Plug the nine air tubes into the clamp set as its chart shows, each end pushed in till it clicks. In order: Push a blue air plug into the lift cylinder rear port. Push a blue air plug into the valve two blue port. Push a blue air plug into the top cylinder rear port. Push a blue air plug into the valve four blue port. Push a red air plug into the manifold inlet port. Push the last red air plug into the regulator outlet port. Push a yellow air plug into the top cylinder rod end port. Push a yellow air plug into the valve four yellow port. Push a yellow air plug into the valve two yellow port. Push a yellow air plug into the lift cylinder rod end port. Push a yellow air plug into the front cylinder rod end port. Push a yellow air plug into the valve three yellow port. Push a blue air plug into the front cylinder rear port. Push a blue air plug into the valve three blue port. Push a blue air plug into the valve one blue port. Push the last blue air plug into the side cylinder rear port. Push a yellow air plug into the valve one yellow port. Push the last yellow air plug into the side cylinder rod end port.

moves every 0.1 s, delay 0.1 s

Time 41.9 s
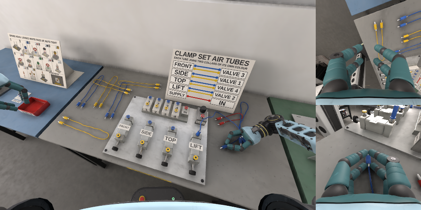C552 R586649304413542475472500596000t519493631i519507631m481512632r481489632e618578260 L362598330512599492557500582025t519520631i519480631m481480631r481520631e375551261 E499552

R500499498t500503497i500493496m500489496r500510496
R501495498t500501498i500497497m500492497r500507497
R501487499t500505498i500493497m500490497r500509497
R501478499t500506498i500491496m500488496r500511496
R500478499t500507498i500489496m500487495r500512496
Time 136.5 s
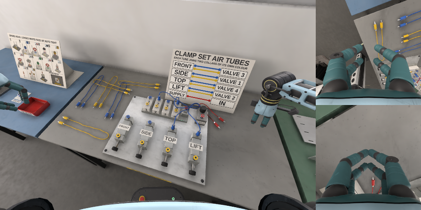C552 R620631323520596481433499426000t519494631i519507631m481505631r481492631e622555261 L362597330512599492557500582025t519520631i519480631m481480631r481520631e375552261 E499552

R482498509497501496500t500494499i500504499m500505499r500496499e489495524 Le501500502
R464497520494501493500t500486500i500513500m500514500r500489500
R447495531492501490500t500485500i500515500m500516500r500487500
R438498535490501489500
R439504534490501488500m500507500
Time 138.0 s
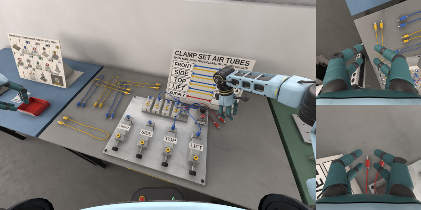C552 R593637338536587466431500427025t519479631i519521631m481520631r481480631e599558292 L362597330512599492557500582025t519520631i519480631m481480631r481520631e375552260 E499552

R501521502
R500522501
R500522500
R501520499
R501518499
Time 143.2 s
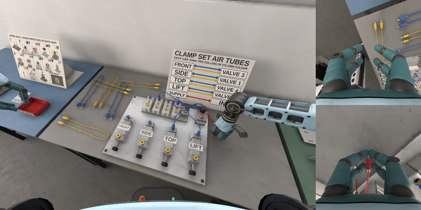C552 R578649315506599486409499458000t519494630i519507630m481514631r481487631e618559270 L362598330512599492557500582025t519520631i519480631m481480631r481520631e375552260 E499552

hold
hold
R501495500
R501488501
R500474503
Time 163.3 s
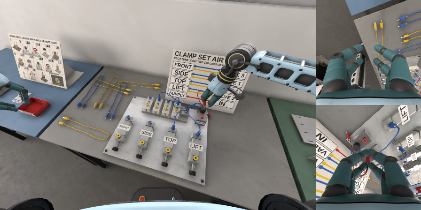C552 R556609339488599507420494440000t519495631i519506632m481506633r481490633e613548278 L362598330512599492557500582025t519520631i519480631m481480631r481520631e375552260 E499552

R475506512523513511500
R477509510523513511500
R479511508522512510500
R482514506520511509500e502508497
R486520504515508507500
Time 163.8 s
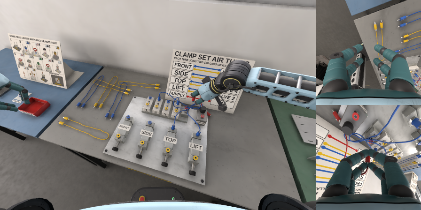C552 R546612345479589541410500456000t519495631i519506632m481506633r481490633e615552274 L362598330512599492557500582025t519520631i519480631m481480631r481520631e375552260 E499552

R489526503510505505500
R494527502
R497525500
R500517499
R501509498501500500500
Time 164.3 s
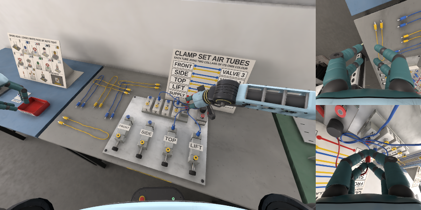C552 R542621347478582552408500461000t519495631i519506632m481506633r481490633e615556275 L362597330512599492557500582025t519520631i519480631m481480631r481520631e375552260 E499552

hold
R501500499
hold
hold
hold
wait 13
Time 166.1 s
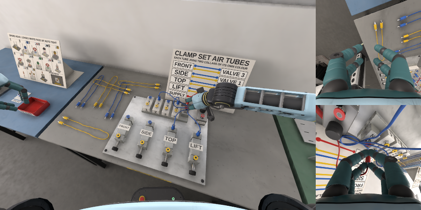C552 R542622347478582553408500461000t519495631i519506632m481506633r481490633e615556276 L362597330512599492557500582025t519520631i519480631m481480631r481520631e375552260 E499552

hold
hold
hold
hold
hold
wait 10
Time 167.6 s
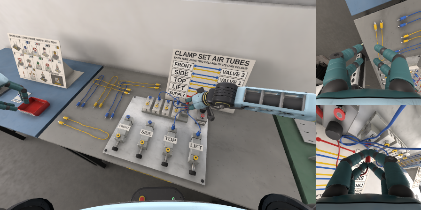C552 R542622347478582553408500461000t519495631i519506632m481506633r481490633e615556276 L362597330512599492557500582025t519520631i519480631m481480631r481520631e375552260 E499552

hold
hold
hold
hold
hold
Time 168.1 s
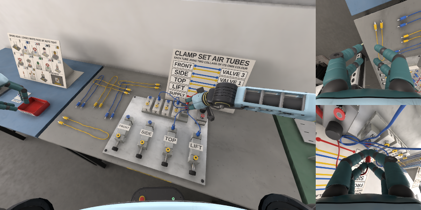C552 R542622347478582553408500461000t519495631i519506632m481506633r481490633e615556276 L362597330512599492557500582025t519520631i519480631m481480631r481520631e375552260 E499552

hold
hold
hold
hold
hold
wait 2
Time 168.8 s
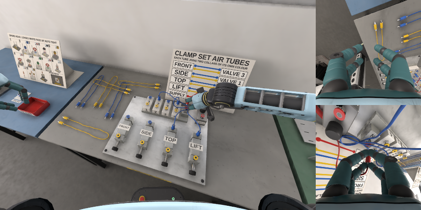C552 R542622347478582553408500461000t519495631i519506632m481506633r481490633e615556276 L362597330512599492557500582025t519520631i519480631m481480631r481520631e375552260 E499552

hold
hold
hold
hold
hold
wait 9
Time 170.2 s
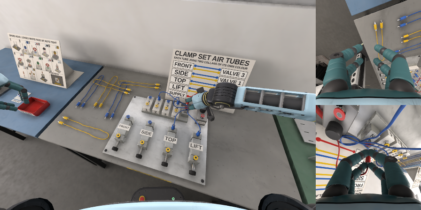C552 R542622347478582553408500461000t519495631i519506632m481506633r481490633e615556276 L362597330512599492557500582025t519520631i519480631m481480631r481520631e375552260 E499552

hold
hold
hold
hold
hold
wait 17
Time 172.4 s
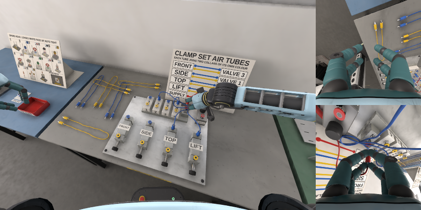C552 R542622347478582553408500461000t519495631i519506632m481506633r481490633e615556276 L362597330512599492557500582025t519520631i519480631m481480631r481520631e375552260 E499552

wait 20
R501502498501500499500
R500505498502500498500
R500509498
R500512498
R501512498
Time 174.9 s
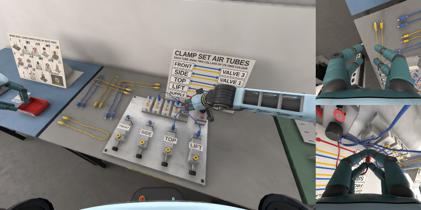C552 R542624347479582554408502461000t519495631i519506632m481506633r481490633e614557276 L362597330512599492557500582025t519520631i519480631m481480631r481520631e375552260 E499552

R501511498
R501509499
R501508499
hold
hold
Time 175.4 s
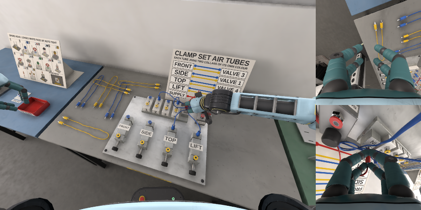C552 R542628347479581554408502461000t519495631i519506632m481506633r481490633e614559277 L362597330512599492557500582025t519520631i519480631m481480631r481520631e375552261 E499552

hold
hold
hold
hold
hold
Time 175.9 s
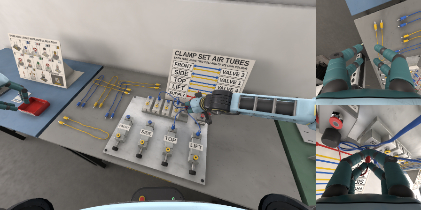C552 R542628347479581555408503461000t519495631i519506632m481506633r481490633e614559277 L362598330512599492557500582025t519520631i519480631m481480631r481520631e375552261 E499552

R502497500
R502491500e500491501
R501485500e501489500
R501481499e501490499
R501484498
R501488498
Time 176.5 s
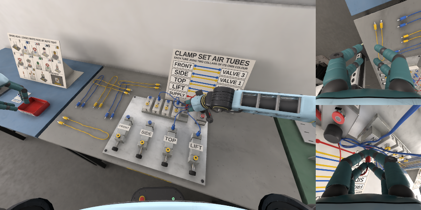C552 R542624347479582554408502461000t519495631i519506632m481506633r481490633e614556276 L362598330512599492557500582025t519520631i519480631m481480631r481520631e375552260 E499552

R501494499
hold
hold
hold
hold
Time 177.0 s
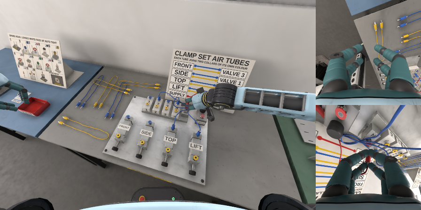C552 R542622347479582554408502461000t519495631i519506632m481506633r481490633e614555276 L362598330512599492557500582025t519520631i519480631m481480631r481520631e375552260 E499552

hold
hold
hold
hold
hold
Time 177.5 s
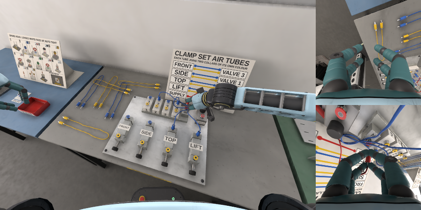C552 R542622347479582554408502461000t519495631i519506632m481506633r481490633e614555276 L362598330512599492557500582025t519520631i519480631m481480631r481520631e375552260 E499552

hold
hold
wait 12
R500503499500500498500
R500507499501500497500
R500512498501500497500
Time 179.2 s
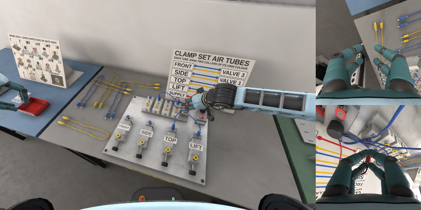C552 R542622347480582554408503461000t519495631i519506632m481506633r481490633e614556277 L362598330512599492557500582025t519520631i519480631m481480631r481520631e375552260 E499552

R501513498
R501513498
R501511499
R500509499
R500507499
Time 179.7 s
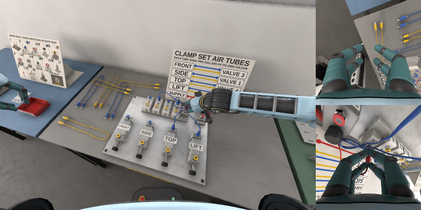C552 R542627347482582554408505461000t519495631i519506632m481506633r481490633e613558277 L362598330512599492557500582025t519520631i519480631m481480631r481520631e375552260 E499552

R501505499
hold
hold
hold
hold
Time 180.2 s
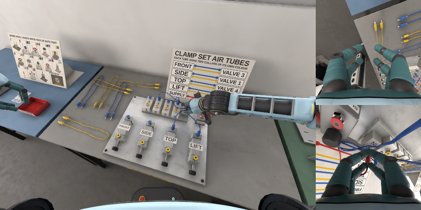C552 R542629347482582555408506461000t519495631i519506632m481506633r481490633e613559278 L362598330512599492557500582025t519520631i519480631m481480631r481520631e375552261 E499552

hold
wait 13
R501502499
R501503499
hold
hold
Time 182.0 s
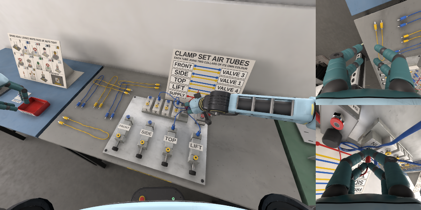C552 R542629347482582555408506461000t519495631i519506632m481506633r481490633e613559278 L362598330512599492557500582025t519520631i519480631m481480631r481520631e375552261 E499552

hold
hold
hold
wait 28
R501497499
R501494499
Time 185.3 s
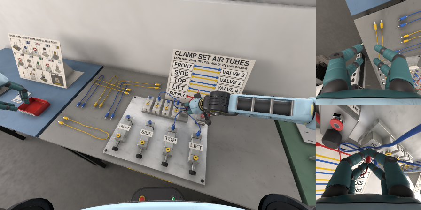C552 R542629347482582555408506461000t519495631i519506632m481506633r481490633e613559278 L362598330512599492557500582025t519520631i519480631m481480631r481520631e375552261 E499552

R501493500
R500494500
R500495498
R501498496
R501499494498500500500
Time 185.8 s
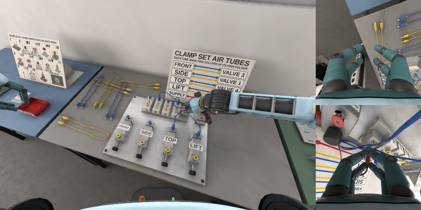C552 R542627347482582555408506461000t519495631i519506632m481506633r481490633e613558277 L362598330512599492557500582025t519520631i519480631m481480631r481520631e375552260 E499552

R501500493495500499500
R501498493489500499500
R501497494484500499500e493489510
R501498494481500499500e491489513
R501499494479500499500e488490514 Le501499502
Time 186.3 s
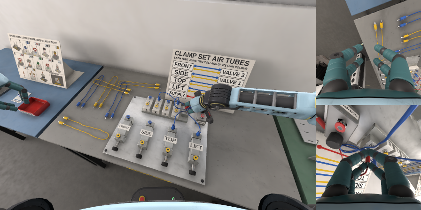C552 R542627344483588544408501461000t519495631i519506632m481506633r481490633e612557278 L362598330512599492557500582025t519520631i519480631m481480631r481520631e375552261 E499552

R501500494480500499500
R501501496482500499500
R501502497487500499500
R501502499494500500500
R501501502504500500500
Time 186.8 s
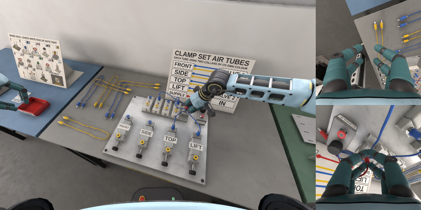C552 R542626342483596521408493461000t519495631i519506632m481506633r481490633e608553284 L362597330512599492557500582025t519520631i519480631m481480631r481520631e375552261 E499552

R501498506512500501500
R501495508518500501500
R501493508522500501500
R501492507523500501500
R500493504522500501500
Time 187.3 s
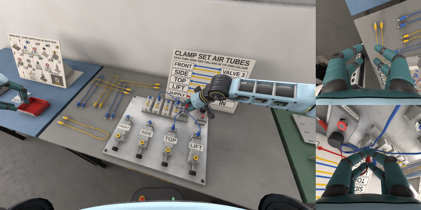C552 R542624346483589543408501461000t519495631i519506632m481506633r481490633e612554279 L362597330512599492557500582025t519520631i519480631m481480631r481520631e375552260 E499552

R500495502515500501500
R500497500
R500499499503500501500
hold
hold
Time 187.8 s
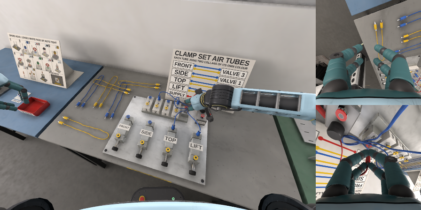C552 R542623347482582554408506461000t519495631i519506632m481506633r481490633e613556277 L362597330512599492557500582025t519520631i519480631m481480631r481520631e375552260 E499552

R501499499
hold
hold
hold
hold
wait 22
